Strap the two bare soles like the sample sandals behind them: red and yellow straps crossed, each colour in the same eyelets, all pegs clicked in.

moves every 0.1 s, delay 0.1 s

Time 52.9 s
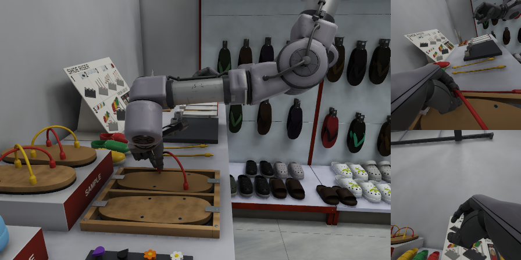C520 R499549509423535446448418521011t515528624i522565626m505544574r489540566l473538559e623524531 L476584419519594527545516412002t514461624i521445625m505443626r488457556l472460551e551518392

L501502500
hold
hold
L501503500t505470485i499515493m500517491
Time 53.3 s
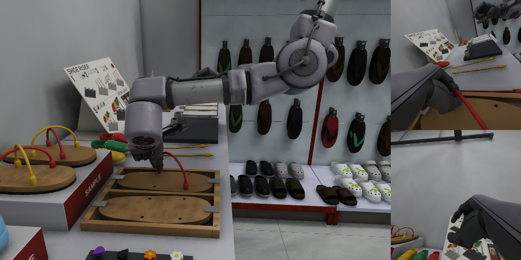C520 R499549509423535446448418521011t515528624i522565626m505544574r489540566l473538559e623524531 L476585419519594527545516412002t514461624i521445625m505443626r488457556l472460551e551518392

L502504500t505469484
L503506501i499516493
L504507501500500499500m500518490
L504508501
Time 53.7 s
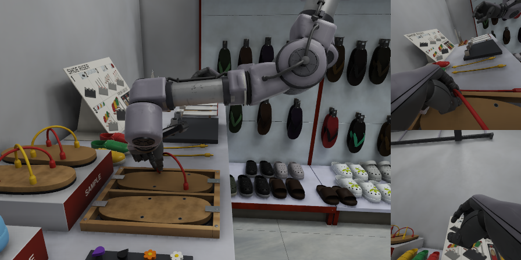C520 R499549509423535446448418521011t515528624i522565626m505544574r489540566l473538559e623524531 L476585419519594527545516412001t514460623i521445625m505443626r488457556l472460551e551518392

L505510501
L507512501
L507512501499500498500
L506509501
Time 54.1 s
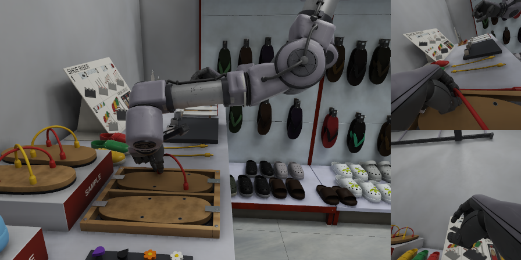C520 R499549509423535446448417521011t515528624i522565626m505544574r489540566l473538559e623524531 L476587419519594527545517412001t514460623i521445625m505443626r488457556l472460551e551518393

hold
L506509501500500499500
hold
hold
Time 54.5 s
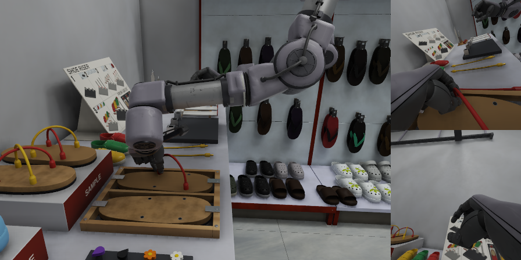C520 R499549508423535446448417521011t515528624i522565626m505544574r489540566l473538559e623524531 L476587419519594527545516412001t514460623i521445625m505442626r488457556l472460551e550518393

L504504501
L501499500499500500500
L500497500
L498496500
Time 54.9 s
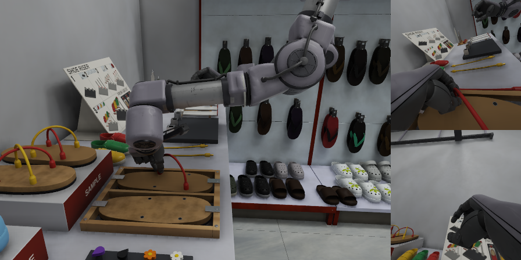C520 R499549509423535446448418521011t515528624i522565626m505544574r489540566l473538559e623524531 L477587419519595526545516412001t514460623i521445625m505443626r488457556l472460551e550518393

hold
hold
hold
hold
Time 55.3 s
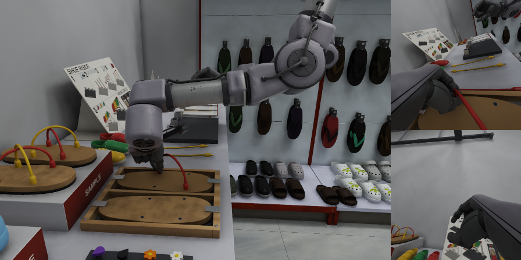C520 R499549509423535446448418521011t515528624i522565626m505544574r489540566l473538559e623524531 L476586419519595526545515412001t514460623i521445625m505443626r488457556l472460551e550518393

hold
hold
hold
hold
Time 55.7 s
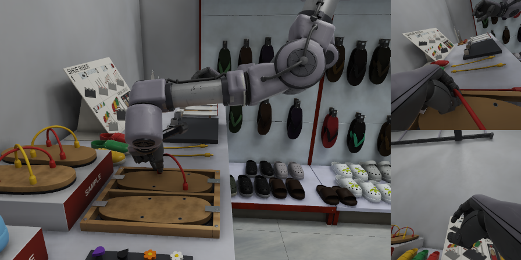C520 R499549509423535446448418521011t515528624i522565626m505544574r489540566l473538559e623524531 L476586419519595526545515412001t514460623i521445625m505443626r488457556l472460551e550518393

hold
hold
hold
hold
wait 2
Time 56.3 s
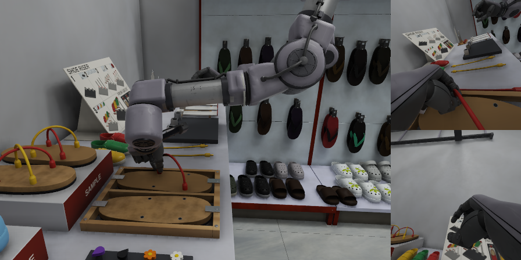C520 R499549509423535446448418521011t515528624i522565626m505544574r489540566l473538559e623524531 L476586419519595526545515412001t513460623i521446625m505443626r488457556l472460551e550518393

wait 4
Lt506471486i499514494m500518491
Lt505476489i499512495m500515492
Lt504481493i499509497m500513494r500500501l500500501
Lt503486495i499507497m500510495r500501502l500501502
Lt502492498i500504499m500508497r500501503
Lt502493498i500503499m500507497r500501504l500501503
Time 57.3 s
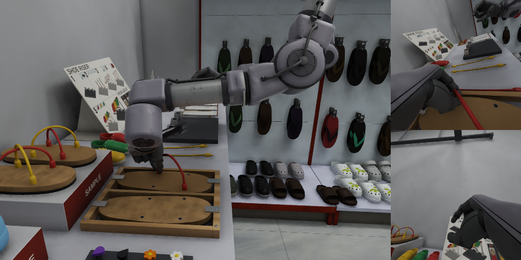C520 R499549509423535446448418521011t515528624i522565626m505544574r489540566l473538559e623524531 L476586419519595526545516412001t513461624i521445625m505443626r488458557l472460552e550518393

R500500501 Lt502493498
R499498509501502497500 Lt502496499i500500499m500503498r500501503l500501502
R499495519502504493500 Lt501504500i501494500m500496499r500501504l500501503
R500492527503503490500 Lt501511500i501488500m500490499r500501505l500501504
